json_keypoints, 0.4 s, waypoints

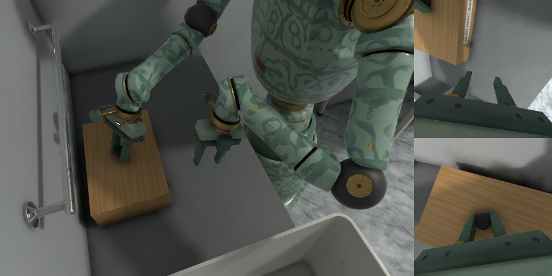R 615 73 98, 42 21 -88, 46 -89 1, 31. L 399 206 140, 33 7 -94, -94 4 -33, 50. Base. Camera 540 583 782, -21 -55 -81, -93 35 -1
{"right": {"points": [563.7, 48.6, 203.6, 603.1, 96.0, 97.6, 626.3, 50.8, 98.2]}, "left": {"points": [359.0, 197.0, 252.9, 366.1, 207.2, 128.5, 432.3, 204.4, 151.9]}, "base": [0.0, 0.0, 0.000]}

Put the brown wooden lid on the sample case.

{"right": {"points": [564.2, 49.0, 206.5, 604.8, 92.2, 100.2, 623.5, 55.7, 100.4]}, "left": {"points": [359.3, 197.0, 252.9, 366.4, 207.2, 128.5, 432.6, 204.4, 151.9]}, "base": [0.0, -0.1, 0.000]}
